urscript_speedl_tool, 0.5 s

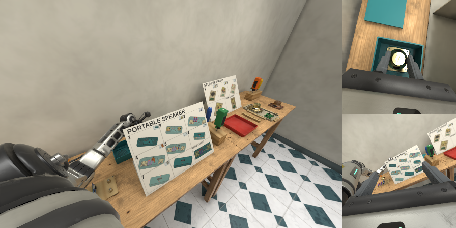R 327 155 -41, -51 7 86, 84 25 48, 110. L -113 519 518, 50 81 29, 51 0 -86, 41. Base. Head 34 34. Camera 559, 0 56 83, 100 0 0

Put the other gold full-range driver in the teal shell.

speedl(in_tool([0.000, 0.000, 0.000, 0.00, 0.00, 0.00]), a=5) # right
rq_move(0) # right
speedl(in_tool([0.008, 0.001, -0.050, 0.00, -0.02, 0.00]), a=5) # left
rq_move(161) # left
set_base([0.000, 0.000, 0.000])
set_head([0.00, 0.00])
